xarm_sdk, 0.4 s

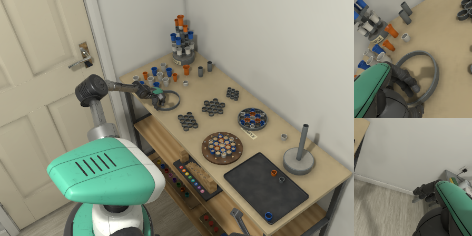R 454 -229 262, 0 0 -100, 100 0 0, 96, tips 15 -12 123, 21 106 124, 4 106 125, -13 107 122, -28 104 102. L 294 755 31, 2 1 -100, -67 -74 -2, 21, tips 15 -29 125, 24 -65 125, 6 -65 126, -10 -40 66, -21 -39 60. Base. Camera 154 -680 1395, 11 69 -71, 97 -23 -8
right.set_servo_cartesian([454.2, -229.0, 262.1, -180.0, 0.0, 90.0])
right.set_gripper_position(850)
right.move_thumb(14.9, -12.0, 123.1)
right.move_index(21.1, 105.6, 124.2)
right.move_middle(3.9, 106.3, 125.3)
right.move_ring(-12.5, 106.7, 121.6)
right.move_little(-28.2, 104.3, 102.2)
left.set_servo_cartesian([293.6, 754.9, 31.1, -178.7, -0.7, -42.0])
left.set_gripper_position(184)
left.move_thumb(15.3, -29.3, 124.7)
left.move_index(23.5, -65.3, 125.4)
left.move_middle(6.0, -64.9, 125.7)
left.move_ring(-10.1, -40.1, 66.2)
left.move_little(-21.4, -39.0, 59.8)
base.move(0.0, 0.0, 0.0)

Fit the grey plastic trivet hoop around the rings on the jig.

right.set_servo_cartesian([454.4, -228.8, 262.0, -180.0, 0.0, 90.0])
left.set_servo_cartesian([293.9, 756.1, 20.5, -178.7, -0.7, -42.1])
left.set_gripper_position(41)
left.move_thumb(15.4, -37.6, 124.7)
left.move_index(23.5, -57.2, 125.4)
left.move_middle(6.0, -55.4, 125.7)
left.move_ring(-10.1, -40.1, 66.3)
left.move_little(-20.8, -39.1, 60.1)
base.move(0.0, -0.1, 0.0)
